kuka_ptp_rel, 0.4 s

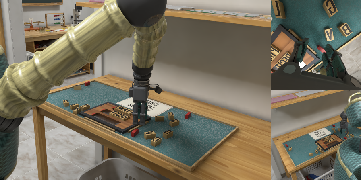R joints 148 42 22 122 -62 -56 101, 609 -290 78, 0 -1 -100, -82 -58 1, 52. Torso joints 502. Camera -206 -1054 601, 67 66 -34, 71 -70 4

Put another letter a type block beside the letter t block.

PTP_REL {A1 4.58, A2 -1.08, A3 -8.42, A4 -0.71, A5 3.49, A6 2.98, A7 26.02}
SET_torso({t1 1.0})
